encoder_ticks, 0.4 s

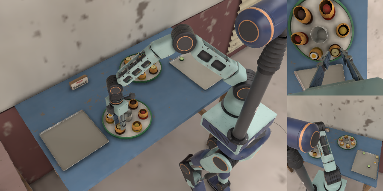R joints -41 47 16 86 -15 49 148, 378 446 69, 0 0 -100, -100 -8 0, 40. Torso joints 379. Base. Camera -358 866 1217, 52 -41 -75, -63 -78 -1
1576,2586,2227,3024,1873,2608,3734,40,379,0,0,2048

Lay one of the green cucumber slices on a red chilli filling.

1668,2526,2264,3107,1857,2593,3626,40,380,0,0,2048
